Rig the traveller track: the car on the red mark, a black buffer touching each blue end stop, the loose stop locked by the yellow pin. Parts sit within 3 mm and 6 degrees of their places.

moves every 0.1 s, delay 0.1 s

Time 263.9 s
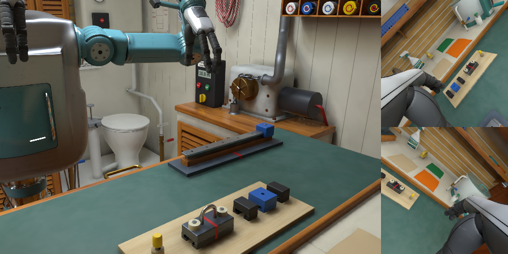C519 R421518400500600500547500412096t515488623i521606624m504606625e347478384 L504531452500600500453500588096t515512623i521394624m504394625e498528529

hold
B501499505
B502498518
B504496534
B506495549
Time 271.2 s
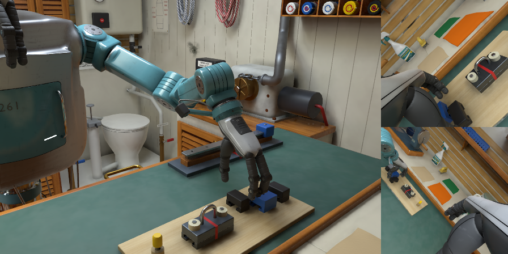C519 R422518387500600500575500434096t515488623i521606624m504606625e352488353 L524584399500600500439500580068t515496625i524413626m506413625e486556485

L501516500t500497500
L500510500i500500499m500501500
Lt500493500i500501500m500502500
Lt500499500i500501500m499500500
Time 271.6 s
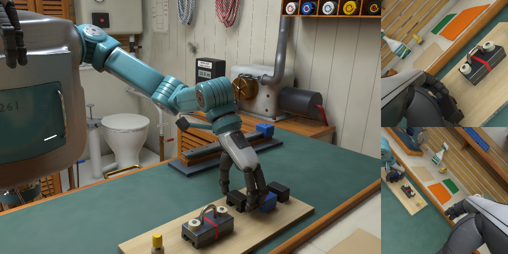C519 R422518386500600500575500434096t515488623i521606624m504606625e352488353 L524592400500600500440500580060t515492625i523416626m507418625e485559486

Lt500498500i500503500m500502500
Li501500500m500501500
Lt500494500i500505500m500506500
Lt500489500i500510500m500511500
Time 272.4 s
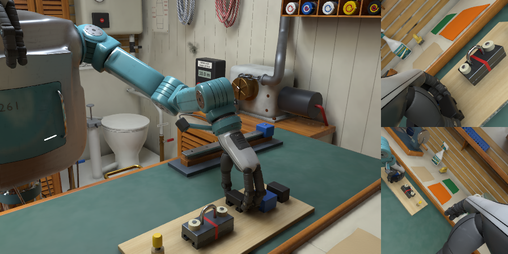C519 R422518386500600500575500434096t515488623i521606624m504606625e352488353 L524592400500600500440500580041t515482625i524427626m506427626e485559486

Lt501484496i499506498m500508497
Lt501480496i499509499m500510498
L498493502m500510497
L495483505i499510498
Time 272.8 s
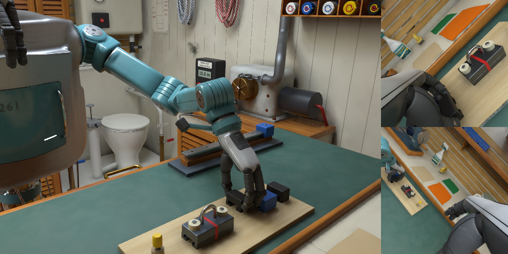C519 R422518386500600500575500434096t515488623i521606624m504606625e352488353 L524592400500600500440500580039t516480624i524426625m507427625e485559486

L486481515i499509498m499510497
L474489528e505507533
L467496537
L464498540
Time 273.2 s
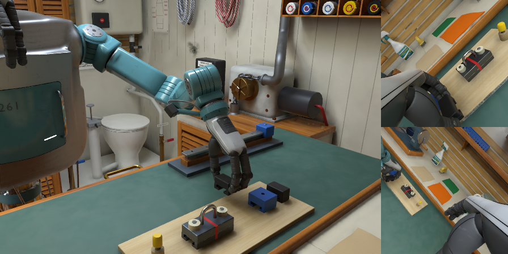C519 R422518386500600500575500434096t515488623i521606624m504606625e352488353 L516586408500600500440500580039t515481624i523427625m506427625e487560493

L464498540
L464498539
L466498539
L468499538
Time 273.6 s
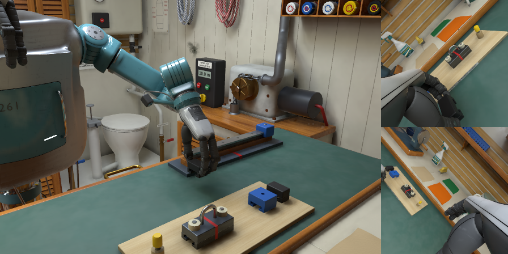C519 R422518386500600500575500434096t515488623i521606624m504606625e352488353 L504585423501600499440501580039t515481624i523427625m506427625e486564511

L471501535
L476502532
L485502526
L494502520
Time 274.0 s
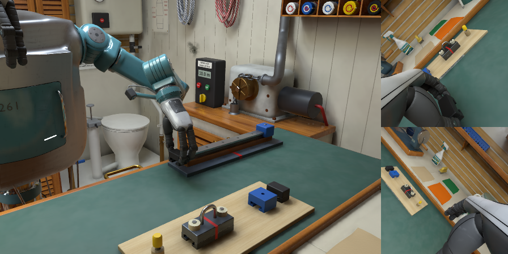C519 R422518386500600500575500434096t515488623i521606624m504606625e352488353 L491585440500600499440501580039t515481624i523427625m506427625e484564525

L499501512
hold
L501500501
hold
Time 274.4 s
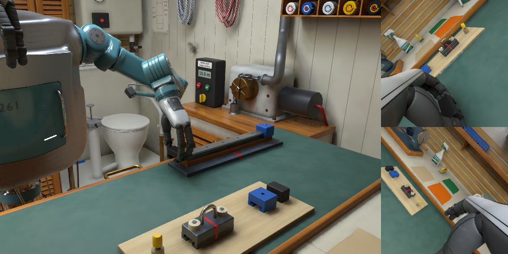C519 R422518387500600500575500434096t515488623i521606624m504606625e352488353 L490585444500600500440500580039t515481624i523427625m506427625e483563532

hold
L502500501
L506500503
L508500505
L508501506
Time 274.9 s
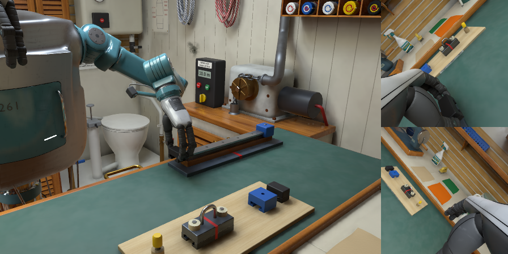C519 R422518386500600500575500434096t515488623i521606624m504606625e352488353 L491585445500600500440500580039t515481624i523427625m506427625e483562533

L507500506
L507500505
L510500508
L516500513
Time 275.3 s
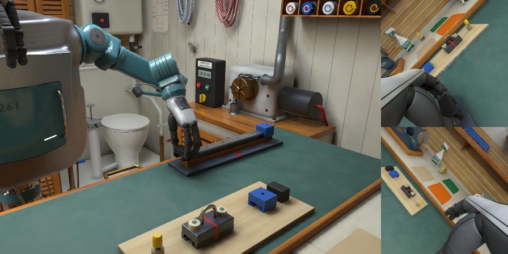C519 R422518386500600500575500434096t515488623i521606624m504606625e352488353 L494585447500600500440500580039t515481624i523427625m506427625e483560536

L524500519
L532501525
L538500529
L540500531
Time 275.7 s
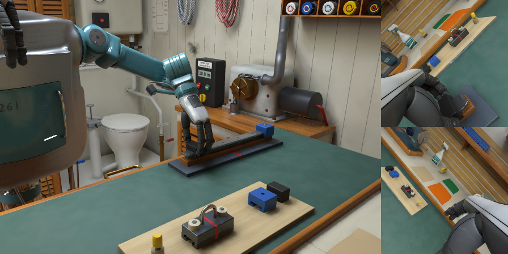C519 R422518386500600500575500434096t515488623i521606624m504606625e352488353 L504585455500600500440500580039t515481624i523427625m506427625e481554544

L540500532
L540500532
L541500532501500499500
L541500531
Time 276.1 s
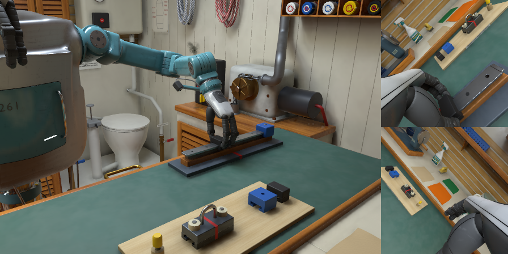C519 R422518386500600500575500434096t515488623i521606624m504606625e352488353 L522585468499600500440500580039t515481624i523427625m506427625e479544554

L540500531
L540500532
L538500530
L536500528
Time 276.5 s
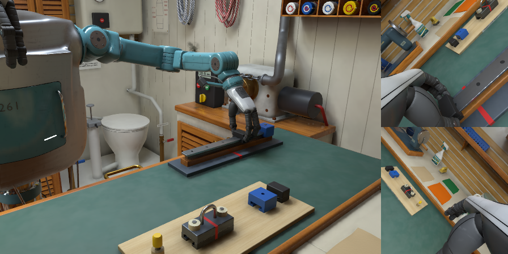C519 R422518386500600500575500434096t515488623i521606624m504606625e352488353 L539585481500600500440500580039t515481624i523427625m506427625e479541555

L528500522
L519500514
L510500507
L504500503
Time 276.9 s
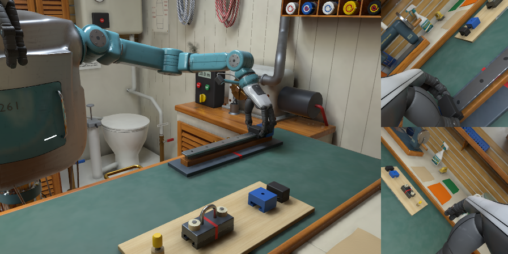C519 R422518386500600500575500434096t515488623i521606624m504606625e352488353 L551585490500600500440500580039t515481624i523427625m506427625e481543552

hold
hold
L501500501500500500500t500487497i500506499m500507498
L501500501500501500500t500496500i500502500m500502500
Lt500501500i500499500m500499500
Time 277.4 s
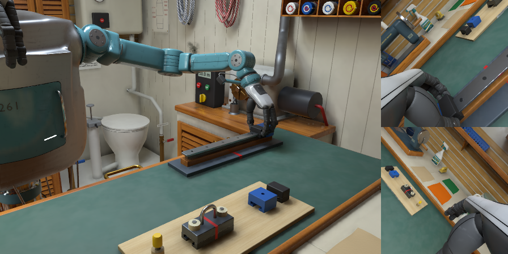C519 R422518386500600500575500434096t515488623i521606624m504606625e352488353 L552585491500600500441500581039t516481624i524427625m506427625e481544552

L500499501t500501500i500498500m500498500
L500498501t499501500m500498500
L500495500t499502500i500498500m500498500
L499483498t499506500i500494500m500494500
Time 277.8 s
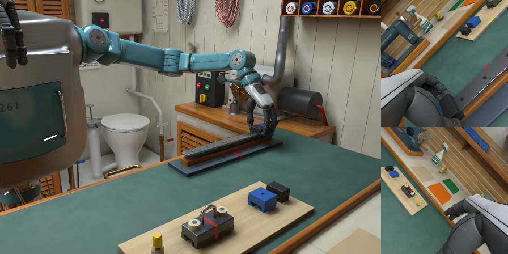C519 R422518387500600500575500434096t515488623i521606624m504606625e352488353 L552585491500600500441500581043t516483625i524425625m506425626e481544552

L497473494500499500500t500511500i500489500m500489500
L492476478t500514500i500484500m500484500
L486486460500499500500t500517500i500482500m500482500
L482495450t500515499m500484499
